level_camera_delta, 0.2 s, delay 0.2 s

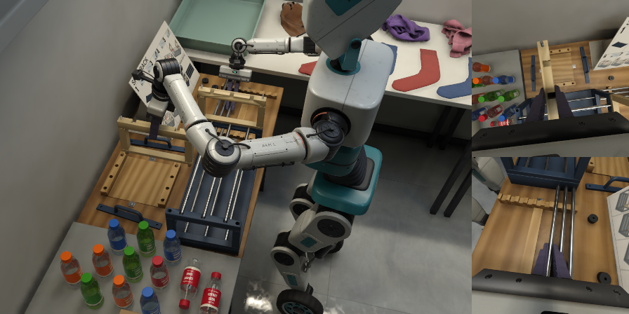R 39 1427 1546, -11 85 -51, -98 0 22, 12. L -205 1117 1087, -21 98 4, 21 0 98, 24. Base. Camera 2174, 3 75 66, 100 -4 0

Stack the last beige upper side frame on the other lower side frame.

R500500500500500500488 L574497433500500499476 B500500500
